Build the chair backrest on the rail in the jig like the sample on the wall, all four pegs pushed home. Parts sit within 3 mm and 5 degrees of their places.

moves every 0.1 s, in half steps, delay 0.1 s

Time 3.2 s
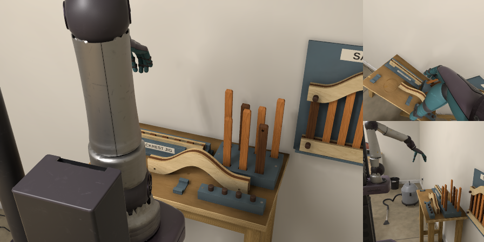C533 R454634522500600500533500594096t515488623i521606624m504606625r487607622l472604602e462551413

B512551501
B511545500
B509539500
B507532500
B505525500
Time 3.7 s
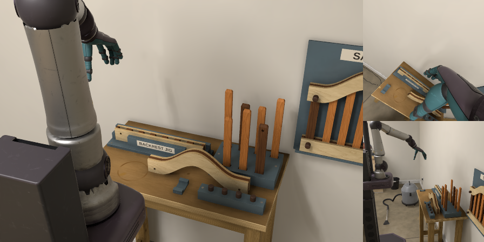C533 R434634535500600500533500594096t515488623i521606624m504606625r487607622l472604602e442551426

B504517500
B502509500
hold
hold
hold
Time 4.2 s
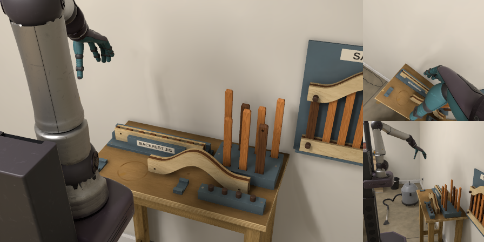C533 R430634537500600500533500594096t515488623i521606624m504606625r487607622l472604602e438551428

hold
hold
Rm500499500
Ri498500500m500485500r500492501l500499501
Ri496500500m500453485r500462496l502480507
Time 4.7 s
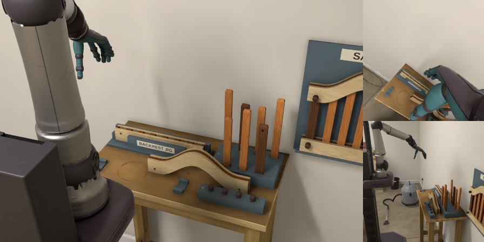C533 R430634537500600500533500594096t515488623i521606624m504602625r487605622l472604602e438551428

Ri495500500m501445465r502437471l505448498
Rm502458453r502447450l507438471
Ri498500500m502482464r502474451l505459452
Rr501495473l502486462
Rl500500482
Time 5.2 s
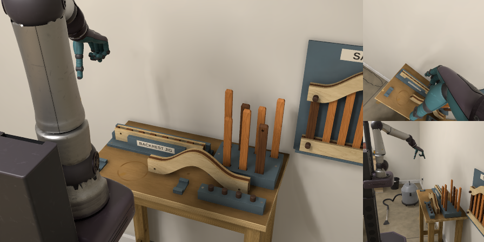C533 R430634537500600500533500594072t515488623i516605624m506544576r490540569l478538565e438551428

hold
R516498496t500511501i500489501r500501498
R538498495
R572498492t500514501i500487501
R604498492500502500500t500512500i500487500
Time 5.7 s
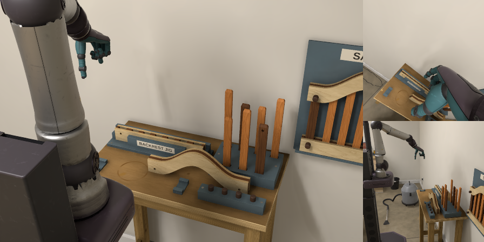C533 R434634537500600500533500594054t515499624i516593625m506543575r490541566l478538560e437551427

R628498489t500513500i500487500
R642498487t500513500i500488500
R646498487t500512500i500488500
R648496488502502500500t500510500i500488500
R650496488t500509500i500493500
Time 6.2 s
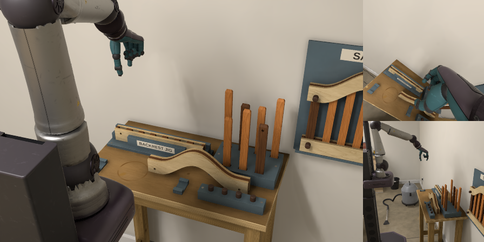C533 R461633535500600500534500594025t515518624i516573625m506543575r490541566l478538560e437551427

R650498488t500508500i500495500
R650498488500502500500t500502499i500495499l501501499
R650498488t501513497i502483496m500500498r500500498l501501498
R650496488t500505499i500495499m500501499r500499500l500500499
R647498486500502498500t501516496i501487496m500500498r500500498l500500498
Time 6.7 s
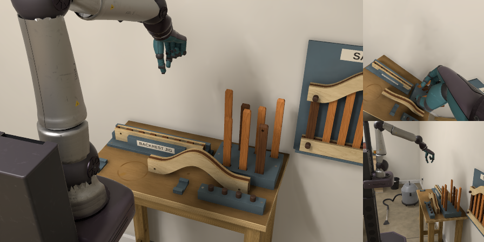C533 R491633533499600500535501594005t516531623i517559623m506543573r490540565l479539559e440552437

R647498486t499495501i498509502m500500501r500500501l500500501
R647498486t499493502
R647498486
R648498488502502500500t500496501
R647498486
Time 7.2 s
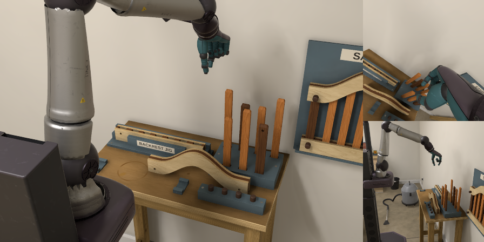C533 R521633531500600499536501593014t515526624i515567625m506543574r490540566l479539560e450554450

R647498486
R646498487
R644502487
R625518487500502500500
R595546489
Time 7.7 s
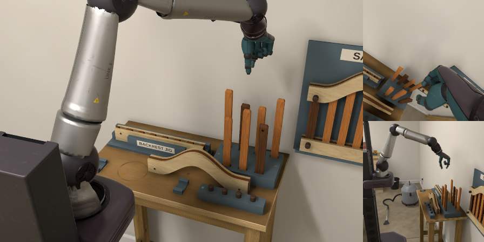C533 R552634529499600500537501593014t515526624i515567625m506543574r490540566l479539560e468562460

R558574494
R526590497
R508596497
R499598496
R498600498
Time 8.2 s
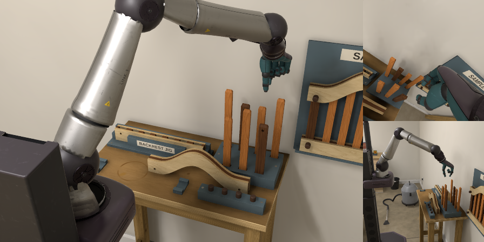C533 R558652529499600500537501593014t515526624i515567625m506543574r490540566l479539560e478568463

R498600498
R498600498
R498600498e534530516
R498598498
R498598498
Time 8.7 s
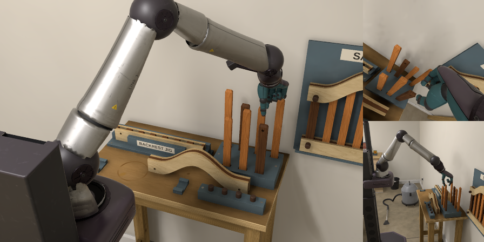C533 R558673529499600500537501593014t515526624i515567625m506543574r490540566l479539560e484573466

R498590498
R498578498
R499558496
hold
R498514498
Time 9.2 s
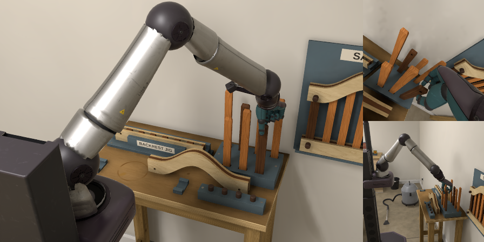C533 R558686529499600500537501593014t515526624i515567625m506543574r490540566l479539560e491579467

hold
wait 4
R497496496
hold
hold
hold
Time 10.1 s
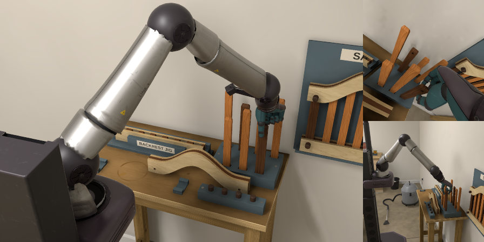C533 R557686529499600500538500593014t515526624i515567625m506543574r490540566l479539560e491579467

hold
R500498500t500505500i500496500
R500500500
R500502502i500496500
R500502502t500504500i500496500
R498502502t500504500i500496500
R498502500t500504500i501496500
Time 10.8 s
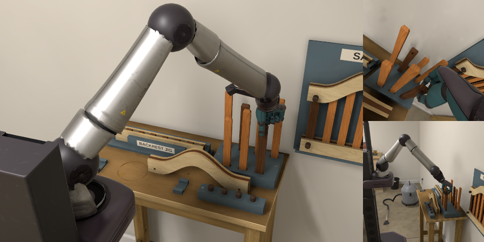C533 R558686529499600500537500593005t515533624i515562625m506543574r490540566l479539560e492580467

R498500498t500504500i501496500
R498498498t500504500i501496500
Rt500499500i500497500
R498494498t500505498i500495498
R498482498t501510496i501490496m500500497r500500497l500500497
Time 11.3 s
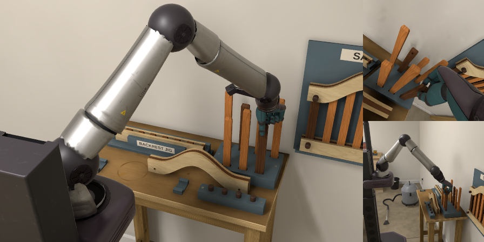C533 R558686529499600500538500593002t515534625i516558626m506543574r490540566l479539560e492580467

R498464498502500498500t502516495i502488495l501500497
R497436496m500500497r500500497
R498414500t501514496m500500497r500500497l501501498
R504400512500500500500m500500497l501500498
R510400529m500500497r500500497l500500498
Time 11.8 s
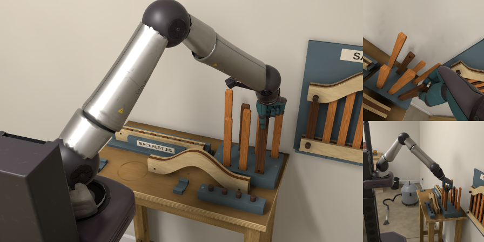C533 R558677529500600501538499593000t515536624i516558625m506544570r490540562l479540556e486575466

R513422553i502487495m500500497r500500497l500500498
R511448567
R494472561m500500497r500501497l500501498e487516540
R472486548
R445492538m500500497l500501498
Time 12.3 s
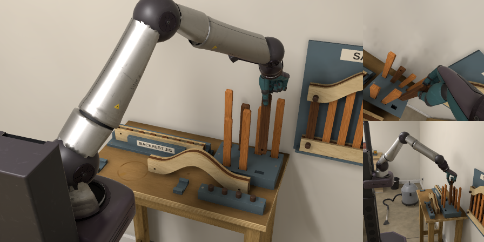C533 R559664540500600500537500593000t515536624i516558625m507544566r490541558l479540553e483576472

R422496537
R401498542t502513495m500501498r500501499l500501499
R387500547
R376500551
R369500550i502488496r499502499
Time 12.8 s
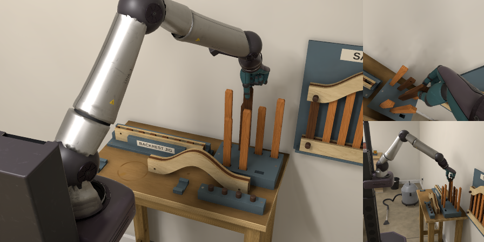C533 R542664549500600500538500593000t515536624i516558625m507545563r490542556l478542551e472570474

R365500550
R365500550
R363502551
R365502550502502500500e418488519
R365502550
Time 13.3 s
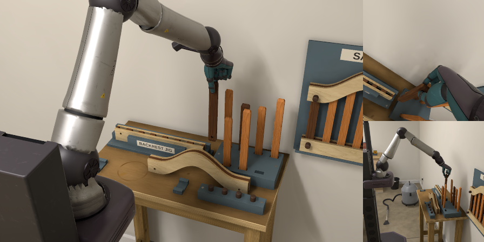C533 R513665560500600500538500593000t515536624i516558625m507545563r490543556l478542551e457566476

R365502550
R365502550
R365502550
R365502550
R365502550
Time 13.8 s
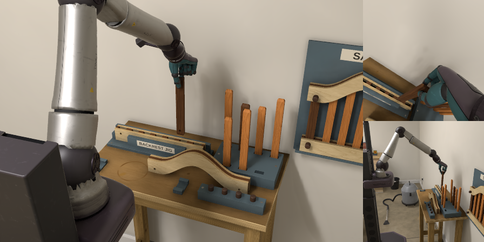C533 R488665570500600501539499592000t515536624i516558625m507545563r490543556l478542551e439566480

R367500550502502500500
R367500550
R367502550e393534518
R369502550e397538518
R377506545
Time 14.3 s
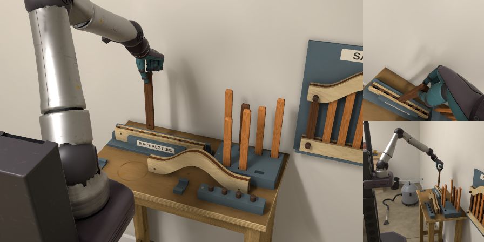C533 R458666582500600501539498592000t515536624i516558625m507545563r490543556l478542551e419571484

R388510541
R409518532
R429520528
R450518519t501512496i502486495
R467514510
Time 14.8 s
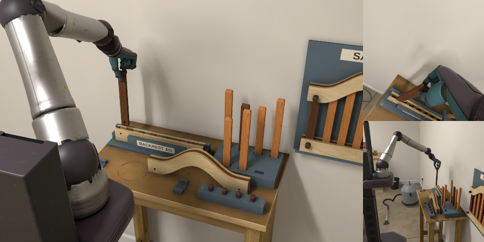C533 R440669589501600502539498592000t515536624i516558625m507545563r490543556l478542551e407578487

R482508504
hold
hold
hold
hold
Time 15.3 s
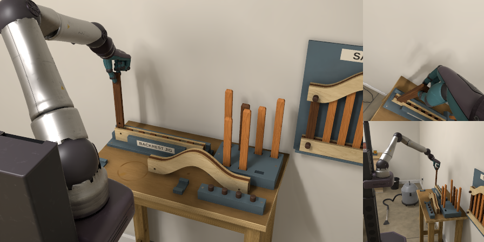C533 R438671590500600502539498592000t515536624i516558625m507545563r490543556l478542551e405580487

hold
hold
R503498496
hold
hold
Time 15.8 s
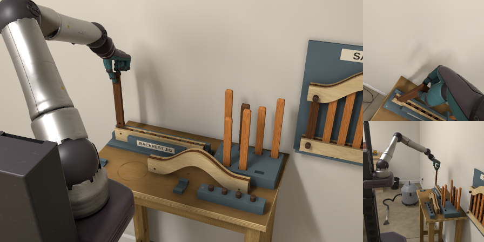C533 R438671590500600502539498592000t515536624i516558625m507545563r490543556l478542551e405580487

hold
hold
R505500505500502500500
R506504511
R506508511500504500500
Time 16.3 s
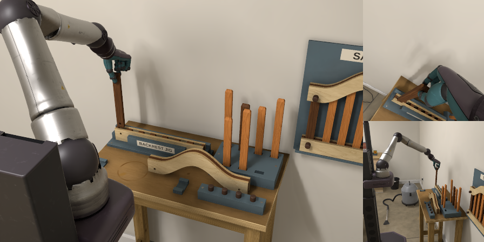C533 R438671591500600502540498592000t515536624i516558625m507545563r490543556l478542551e405580488

R503510506
R502514500
R501518496
R501516496502500500500
hold
